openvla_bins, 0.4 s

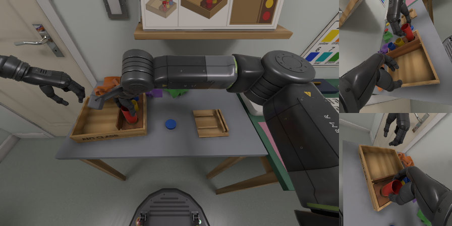R -157 -12 443, -1 61 79, -76 -52 40, 36, tips 15 19 124, 24 70 125, 7 71 125, -10 43 56, -22 42 51. L -372 -48 452, 0 61 79, -91 33 -26, 35, tips 15 -22 124, 24 -71 125, 6 -72 125, -10 -40 66, -22 -39 59. Base. Head 0 42. Camera 469, 0 -62 -79

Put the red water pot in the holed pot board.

128 130 130 128 129 127 57 128 128 128 128 128 128 128 128 128 128 128 128 128 128 128 128 128 128 128 128 128 93 128 128 128 128 128 128 128 128 128 128 128 128 128 128 128 128 128 128 128 128
